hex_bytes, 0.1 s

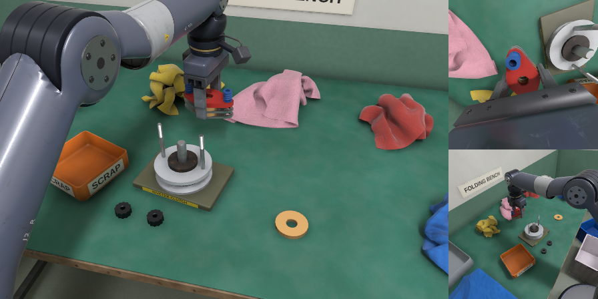R -34 456 691, 0 100 -1, -39 -1 -92, 58. Camera 559, 0 64 77, 100 0 0

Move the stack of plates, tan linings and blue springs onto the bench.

8037FB902800800800910
